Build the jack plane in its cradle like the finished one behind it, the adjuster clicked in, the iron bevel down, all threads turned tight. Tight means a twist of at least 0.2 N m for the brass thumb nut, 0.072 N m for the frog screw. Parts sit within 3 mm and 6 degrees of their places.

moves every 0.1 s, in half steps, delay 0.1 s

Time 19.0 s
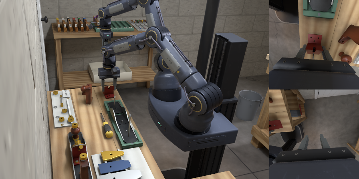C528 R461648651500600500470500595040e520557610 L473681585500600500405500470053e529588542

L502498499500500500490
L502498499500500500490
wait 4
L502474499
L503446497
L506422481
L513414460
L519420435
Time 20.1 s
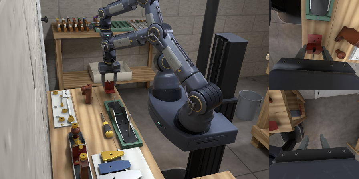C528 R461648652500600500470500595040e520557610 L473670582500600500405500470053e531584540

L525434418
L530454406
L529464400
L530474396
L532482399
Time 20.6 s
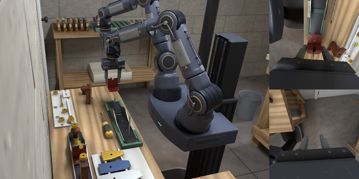C528 R461648651500600500470500595040e520558610 L480657560500600500405500470053e540567525

L532490399
L532494397
L532500397
L530508398
L529520402
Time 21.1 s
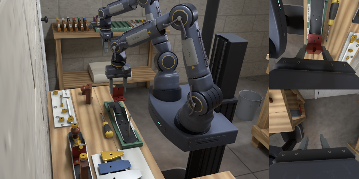C528 R461648651500600500470500595040e520558610 L488656534500600500405500470053e548557508

L527530410
L521538435
L513536462
L508522485
hold
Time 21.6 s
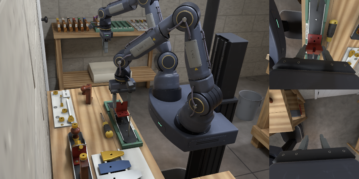C528 R461648651500600500470500595040e520558610 L492665517500600500405500470053e549555500

hold
L502496499
L502498499
L502504499
L502512499e488504499
L502514499e486506499
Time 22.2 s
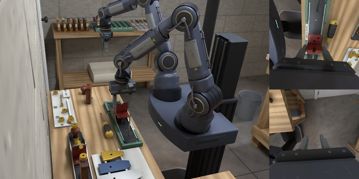C528 R461648651500600500470500595040e520558610 L493666517500600500405500470053e548555500

L502512499
L504506499
hold
hold
hold
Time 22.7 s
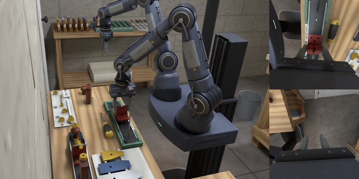C528 R461648651500600500470500595040e520558610 L493670517500600500405500470053e546556500

L502516499
L502534499
L502536499
L502522499
hold
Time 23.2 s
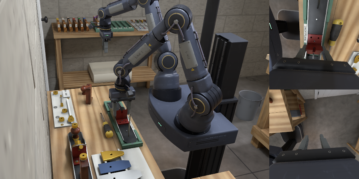C528 R461648651500600500470500595040e520558610 L493676517500600500405500470053e543558502

L502500499
hold
hold
L502502500500500500513
hold
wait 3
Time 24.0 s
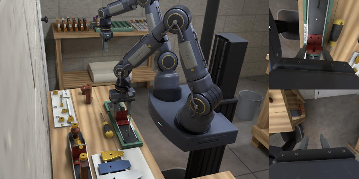C528 R461648651500600500470500595040e519558610 L493676517500600500405500470058e542558502

hold
L502486499
L502462499
L497446497500508500500
L485444494500522500500
